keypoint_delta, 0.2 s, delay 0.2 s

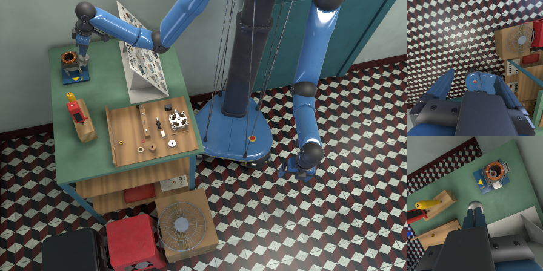R -480 1099 971, -32 95 -3, 0 3 100, 8. L 411 1215 453, 0 100 0, -99 0 15, 94. Base. Camera 1356, 4 89 46, 100 -4 0

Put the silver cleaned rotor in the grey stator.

R416497566526509516529508501 L500500500 B500500500
